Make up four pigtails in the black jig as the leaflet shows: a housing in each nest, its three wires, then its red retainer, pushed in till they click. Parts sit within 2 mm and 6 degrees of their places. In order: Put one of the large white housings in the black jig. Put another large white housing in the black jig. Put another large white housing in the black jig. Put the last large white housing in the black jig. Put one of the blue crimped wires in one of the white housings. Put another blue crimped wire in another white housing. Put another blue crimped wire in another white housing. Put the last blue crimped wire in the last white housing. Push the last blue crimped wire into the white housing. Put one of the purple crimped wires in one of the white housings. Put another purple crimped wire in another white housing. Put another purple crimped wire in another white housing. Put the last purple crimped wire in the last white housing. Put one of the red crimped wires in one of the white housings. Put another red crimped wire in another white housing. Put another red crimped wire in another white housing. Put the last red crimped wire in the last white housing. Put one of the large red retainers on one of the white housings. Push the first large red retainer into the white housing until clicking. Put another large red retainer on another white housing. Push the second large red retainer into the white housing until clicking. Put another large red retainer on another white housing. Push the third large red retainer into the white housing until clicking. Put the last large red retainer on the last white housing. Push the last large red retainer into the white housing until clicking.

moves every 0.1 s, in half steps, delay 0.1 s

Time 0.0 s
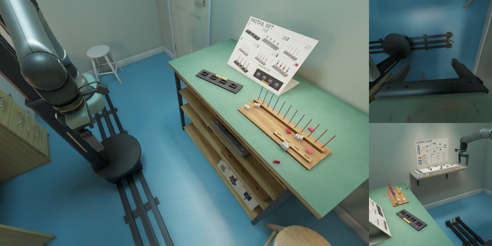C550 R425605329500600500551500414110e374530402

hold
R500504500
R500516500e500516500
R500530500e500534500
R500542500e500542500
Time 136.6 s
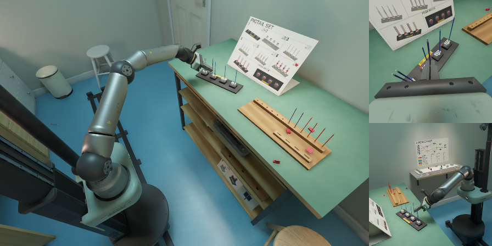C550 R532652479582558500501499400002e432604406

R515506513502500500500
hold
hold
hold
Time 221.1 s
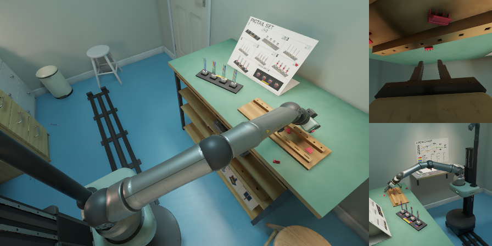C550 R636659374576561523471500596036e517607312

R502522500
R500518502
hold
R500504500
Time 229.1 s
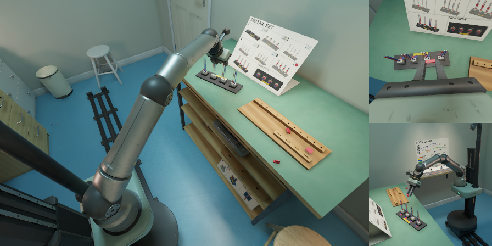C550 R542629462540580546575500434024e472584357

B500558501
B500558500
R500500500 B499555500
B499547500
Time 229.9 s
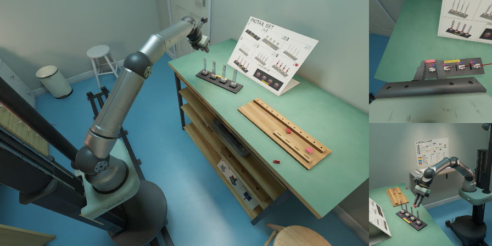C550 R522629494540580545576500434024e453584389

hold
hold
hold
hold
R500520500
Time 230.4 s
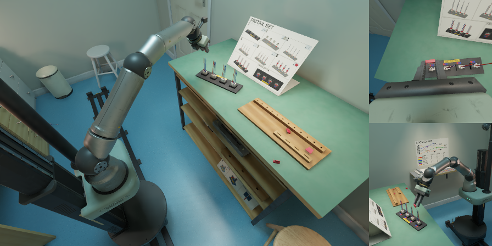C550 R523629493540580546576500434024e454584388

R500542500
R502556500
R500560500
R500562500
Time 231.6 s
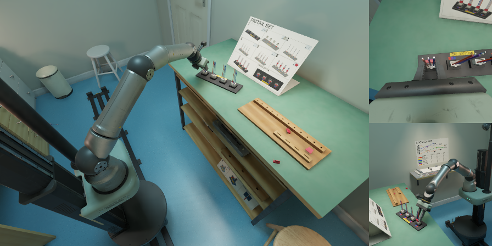C550 R522659493540580546576500434024e455588391

hold
R500500500
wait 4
R497502495
R494502491498502500500
R496504493
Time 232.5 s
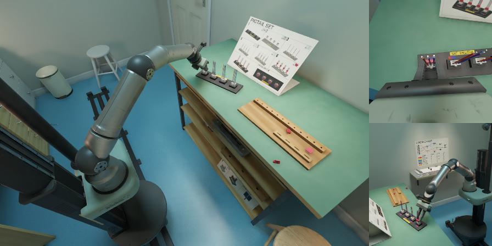C550 R522659492540580545575500434024e455587390

R498508498
R500510500
R498510500
hold
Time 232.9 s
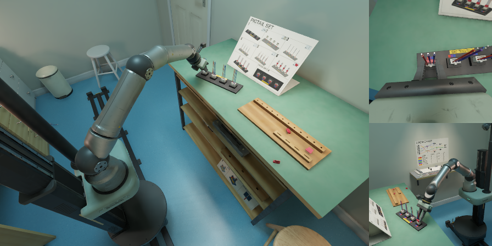C550 R522661492540580545575499434024e454588391

hold
R500500500
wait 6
R500502498
R500504498500498500510
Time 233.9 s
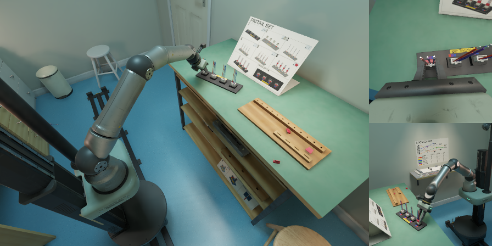C550 R522662492540580545575500434024e454588391

R500504500500498502507
hold
hold
R502498500
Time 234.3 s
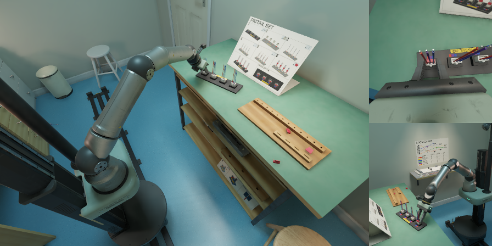C550 R521662492539580545576500435031e455588390

R505498503
R508496508
R511494512500498500500
R510494510
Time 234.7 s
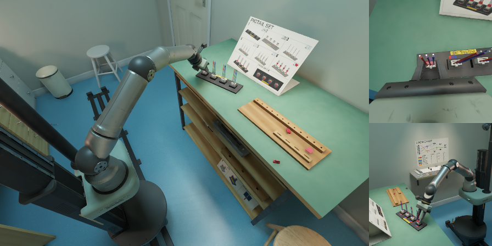C550 R523661493539580546576500435031e456590391

hold
R500500502
hold
R500500500500500500469
hold
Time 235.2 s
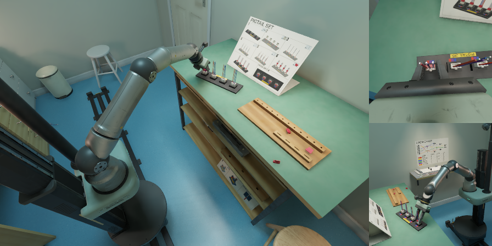C550 R524661494539580546576500435031e457591391

hold
hold
hold
hold
R500510500
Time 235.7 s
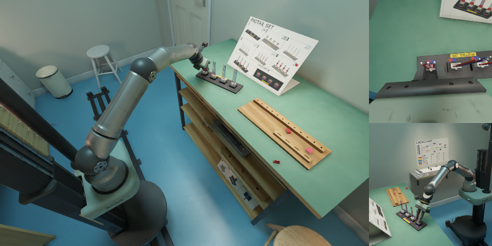C550 R524661494539580546576500435024e457591391

R500520500
R500528500
R500534500
R500524500
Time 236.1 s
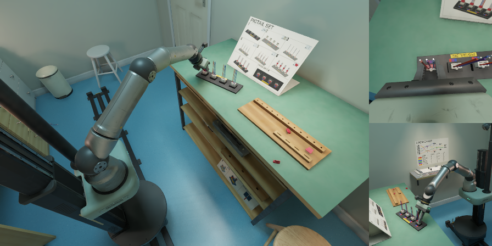C550 R524661494540579547576500435024e457591392

R500512500
R500502498
R500494498
R500492500
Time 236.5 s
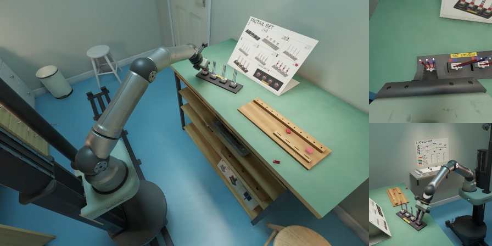C550 R524661494539580546576500435024e457591392

hold
hold
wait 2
R500504500
R500506500500500500510
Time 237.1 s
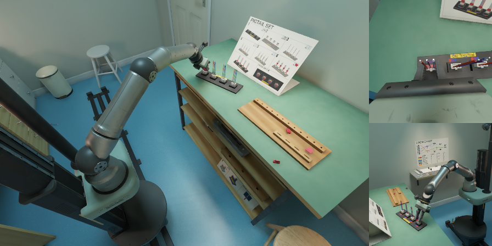C550 R524660494539580546576500435024e457591392

R500504500500500500508
hold
hold
hold
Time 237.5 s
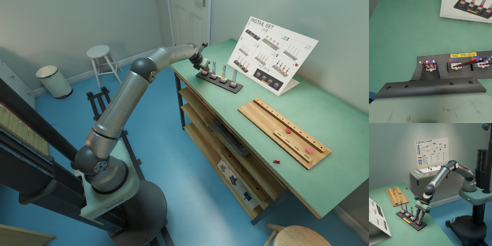C550 R524661494539580546576500435032e457591392

hold
hold
R488488484
R480476466498500500500
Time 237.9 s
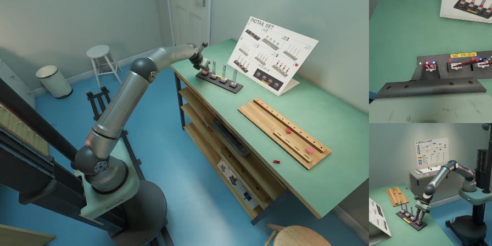C550 R523660493539580546576500435032e456589391

R496476437496498501500
R520492416493494504504
R534500404491492504500
R540502403491492504500
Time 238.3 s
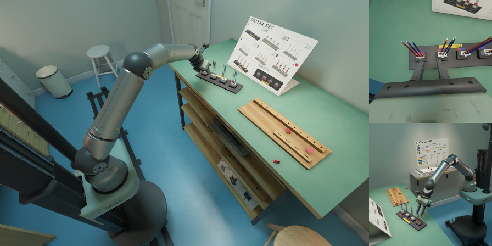C550 R525657476536583543578498438036e458579379

R544506404491492504500
R544506402491492504500
R542504404491494504500
R544504402491494504500
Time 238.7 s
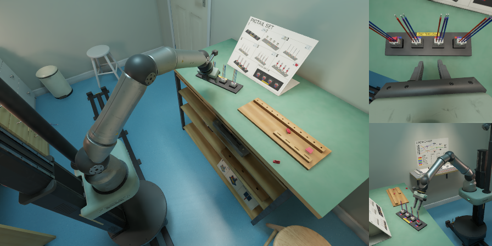C550 R535658454531586539582497443036e464574365

R544506404491492504500
R544506404491492504500e530498440
R544506404491492504500e528502442
R544506402491492504500e525504445
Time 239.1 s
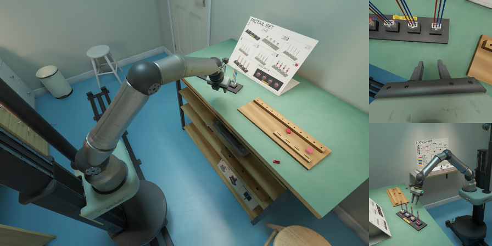C550 R544659433526590535585495448036e470573352

R542506404491492504500e523506448
R544504404491492504500
R544504404491492506500
R542504404491492506500
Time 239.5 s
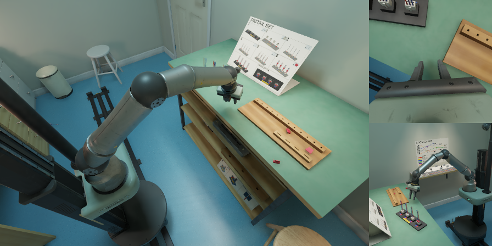C550 R554660412521593530589495454036e475575341

R544506404491492504500
R544506404491492504500
R544506402491494504500
R542506402491494506500
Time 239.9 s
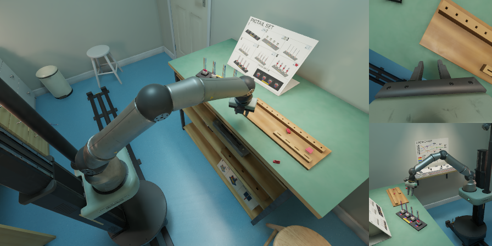C550 R563662390516595525591495460036e479579332

R542504404493492506500
R544506404493492506500
R544504404493492504500
R544506404491492504500
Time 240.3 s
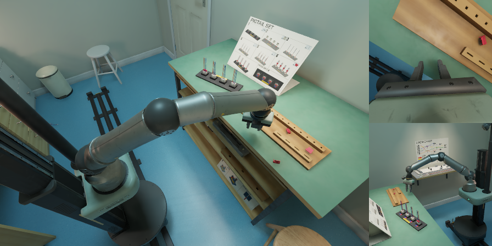C550 R573662369511597521594497466036e484585325

R542506402491492506500
R544506404493492506500
R544504404493492504500
R539504411493492504500
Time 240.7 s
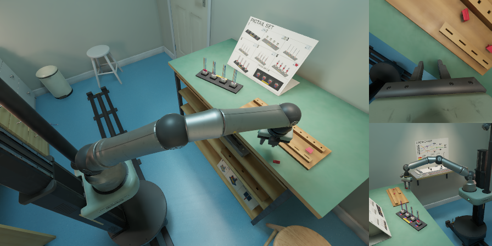C550 R582663347506599516596499472036e491596320

R532504431495494503500
R522504452495496503500
R511502477
hold
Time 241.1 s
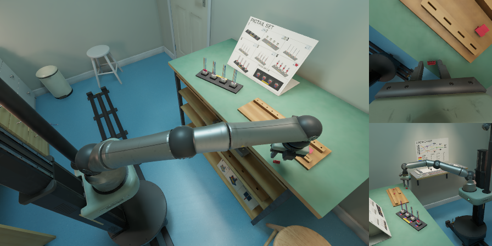C550 R587664336503599512597501475036e495607321

hold
R500500500
hold
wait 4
R500516500
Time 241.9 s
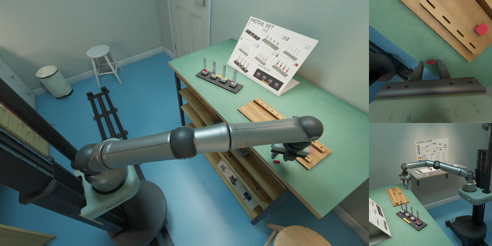C550 R587664336503599512597500475036e495607321

R500532500502500500500
R500534500
R498526502
R500514502
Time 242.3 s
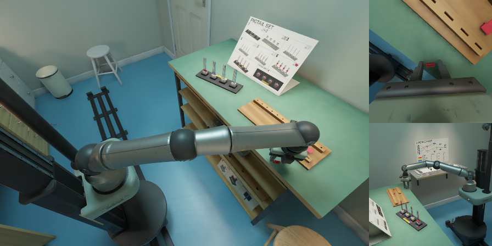C550 R587671336503599513597500475036e495608319

R500504500
hold
R500500500500500500464
hold
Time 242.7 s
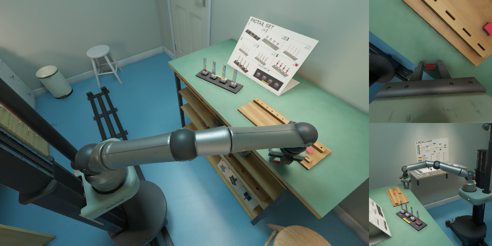C550 R587671336503599513597500475032e495608319

hold
hold
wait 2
R500476500
R495456505502496500500
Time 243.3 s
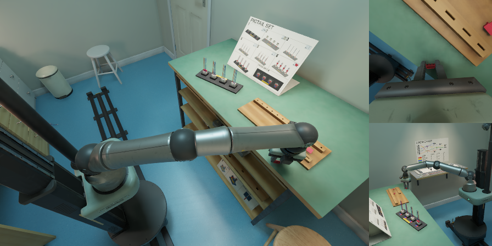C550 R587669336503599513597500475024e495607319

R479464533509488504500
R463484562518480508500
R456498578523474509500
R454500578523474509500e498492490
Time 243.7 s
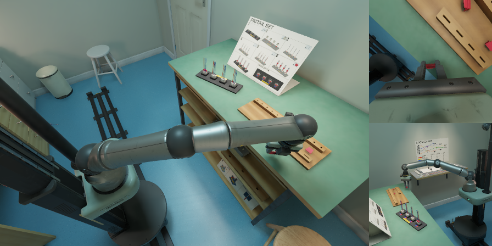C550 R580664348497597524599506489024e493602319

R454504580525474511500
R456504578526474508500
R458504577526474506500
R457504575526476506500
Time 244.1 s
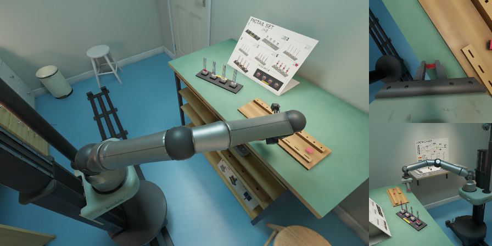C550 R571665365484590540599513511024e493603317

R457502575528476506500
R457502575528476506500
R457502575528478504500
R456504578529478502500
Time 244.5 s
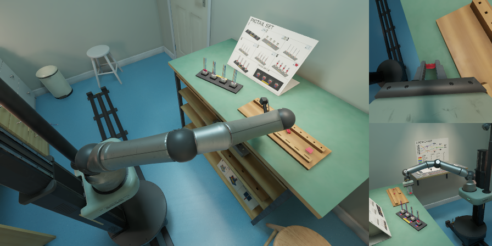C550 R561666382472580554594512531024e494605317

R456502578531480501500
R458502577531480501500
R461504570527482500500
R466508559523484501500
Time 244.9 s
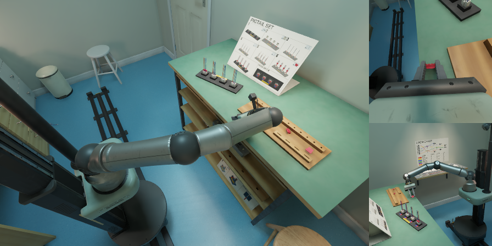C550 R552666399463566565588503547024e496610318

R479516533515490501500
R492520510
R500512500
hold
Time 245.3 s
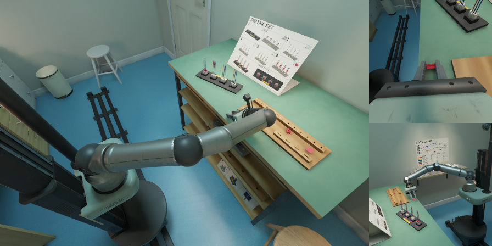C550 R549670403460562567586500551024e497613318

hold
hold
R500502500500500500511
hold
hold
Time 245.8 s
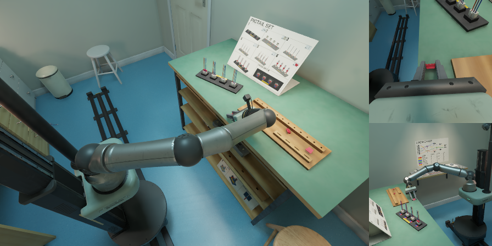C550 R549670403460562567586501551035e497613318

hold
hold
hold
R506478490498500498500
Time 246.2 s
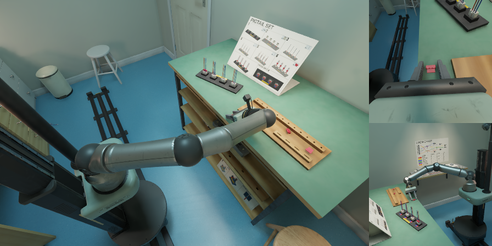C550 R549670403460562567586501551035e497613318

R509460484495500495500
R506468488487498489500
R500490498477496481500
R497500505470494478500
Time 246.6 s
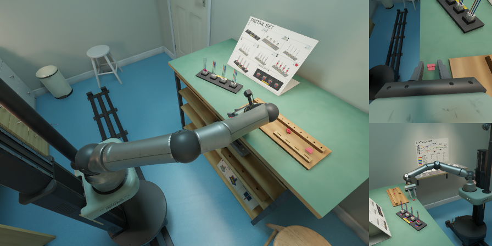C550 R550664401465572560585498552035e495605320

R499502504468496478500
R498504502467500479500
R498502500467500479500
R500502502467500481500e482466537
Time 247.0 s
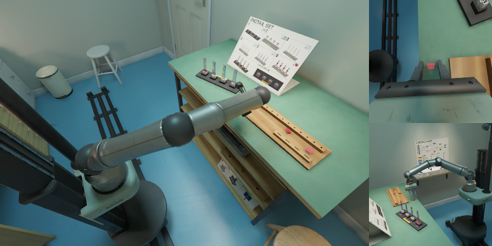C550 R550665401477589540584498554035e490595328

R500502502467502481500
R500500500467502481500
R498500500467502481500
R500502500469502480500
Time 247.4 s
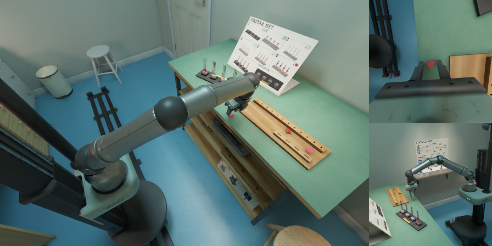C550 R550665402491598516585499553035e486588337

R500502500469504480500
R502502500467504481500
R500500500467504481500
R500498500467504481500
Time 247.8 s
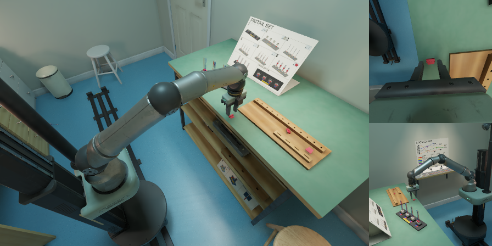C550 R550665402505600492586499551035e481584348

R500498498467504481500
R500500500467504479500
R498498500467502479500
R498498500467502481500
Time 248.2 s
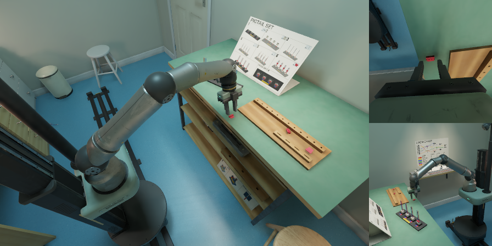C550 R550665401520592467587499549035e476584360

R500498500469502480500
R500498502468502478500
R498498502467502479500
R497498503467500481500
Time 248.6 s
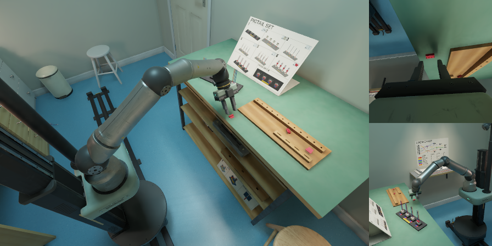C550 R550664402532578446588497548035e473588371

R497498503467498483500
R497496505467498483500
R497498507468498485500
R499496504473498488500
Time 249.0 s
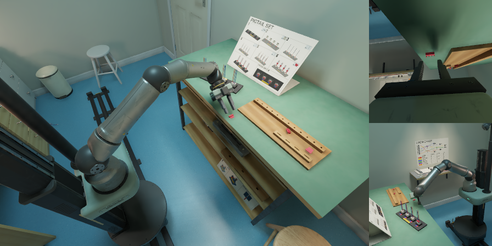C550 R549664403542558430587498550035e470594381

R498498502482498492500
R498500500491498496500
hold
hold
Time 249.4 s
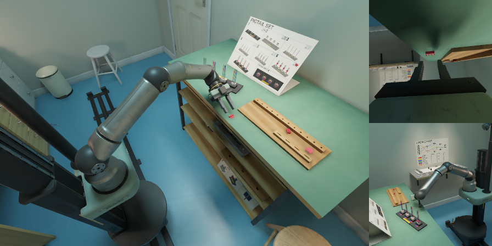C550 R549663403545550426586499551035e469596385

hold
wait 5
R506514492
R511526485500500502500
R511528485
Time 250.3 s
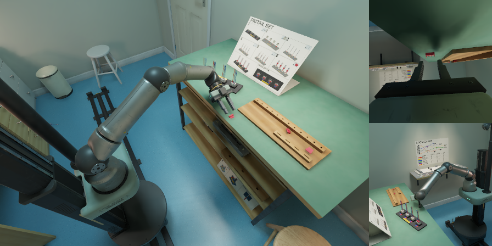C550 R550666401544550426586500551035e470597384

R506522490
R503514495
hold
hold
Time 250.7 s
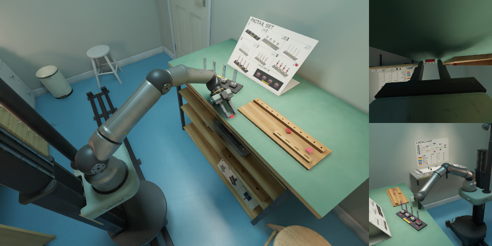C550 R551669400544550426586500551035e471599384

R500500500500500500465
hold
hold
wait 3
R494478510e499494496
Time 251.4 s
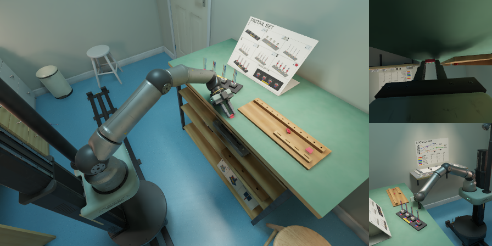C550 R551669400544550426586500551024e471599384

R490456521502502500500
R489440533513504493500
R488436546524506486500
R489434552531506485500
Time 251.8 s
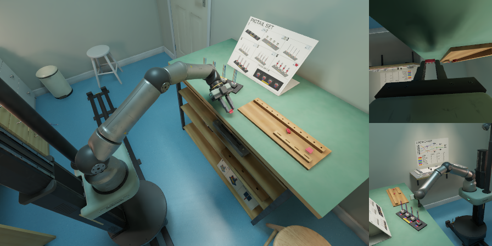C550 R549659406545553428587493549025e468594383

R491438551533506484500
R493440551533508484500
R493444551533508484500
R493454549534508488500
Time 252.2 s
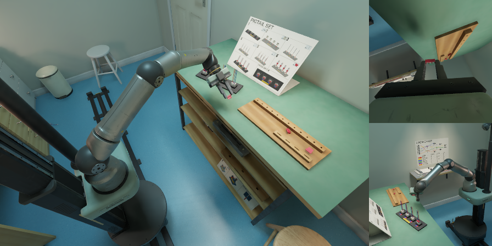C550 R547646417548564441587471540025e464588382

R492460547535508490500
R493464549535508490500
R493464549535508492500
R493468549536508494500
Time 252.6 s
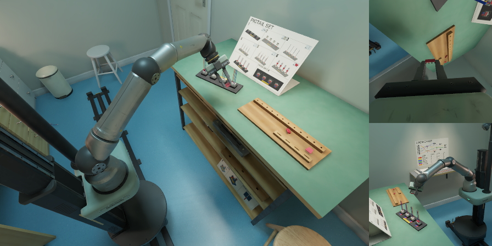C550 R545637428551574456586456524024e462584381

R493470549536508494500
R492476547536508494500
R492482545536508498500
R492486547537510500500
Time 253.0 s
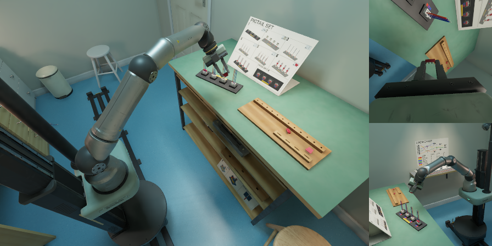C550 R544631438552581474585448505024e460582380

R492484547537510500500
R492486547537508500500
R492488547537510500500
R492494547536512504500
